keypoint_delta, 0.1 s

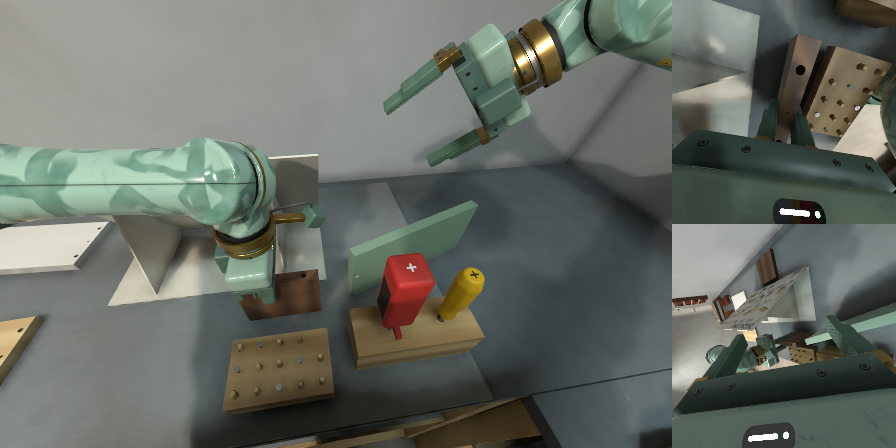R 116 153 338, -71 68 17, 70 71 10, 110. L -107 348 199, 0 100 0, 15 0 -99, 18. Base. Head -9 45. Camera 447, 0 71 71, 100 0 0

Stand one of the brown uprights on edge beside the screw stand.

R500500500 L500502500497499516503499482 B500500500
